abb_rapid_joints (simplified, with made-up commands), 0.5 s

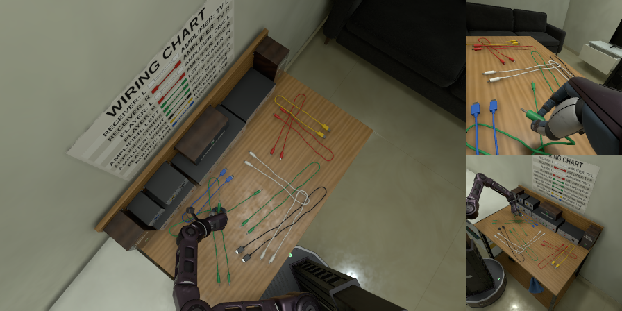R joints 112 16 120 102 10 45 -31, 184 -539 109, -18 -46 -87, -93 37 0, 2, tips 14 29 105, 13 49 105, 6 38 53, -9 36 48, -18 35 43. Torso joints 567. Base. Camera 157 -451 1240, -9 -23 -97, -92 39 0
MoveAbsJ [112.2,16.2,120.3,102.4,9.9,45.3,-30.7], v10, fine, tool0;
g_MoveTo 2.2;
Set_thumb [14.0,28.5,104.6];
Set_index [13.3,48.7,105.1];
Set_middle [5.6,38.0,53.3];
Set_ring [-8.7,35.8,47.6];
Set_little [-18.2,34.8,43.2];
Set_torso [567.1];
Set_base [0.0,0.0,0.0];

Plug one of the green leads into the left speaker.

MoveAbsJ [112.8,8.2,124.0,110.4,5.8,29.3,-37.1], v100, fine, tool0;
g_MoveTo 0.0;
Set_thumb [15.1,35.7,102.6];
Set_index [14.2,40.9,102.3];
Set_middle [5.6,38.0,54.3];
Set_ring [-8.8,35.9,47.3];
Set_little [-17.9,34.8,43.3];
Set_base [0.0,0.1,0.0];
